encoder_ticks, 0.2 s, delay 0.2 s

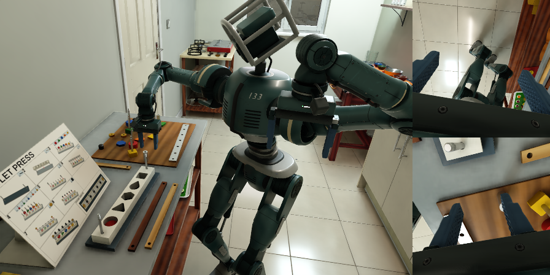R joints 72 89 -82 132 -96 82 7, 304 -345 116, 0 1 -100, 59 -80 -1, 53. L joints 157 66 -120 104 -57 115 -111, 336 351 424, 0 0 -100, 50 -86 0, 110. Torso joints 393. Base. Camera 874 622 740, -61 -64 -47, -74 68 3
2866,3064,1119,3554,952,2983,2128,53,3830,2794,683,3227,1402,3356,782,110,393,0,0,2048

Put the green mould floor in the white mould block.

2888,3329,1053,3608,971,2919,1983,53,3829,2798,681,3234,1399,3353,783,110,396,0,0,2048
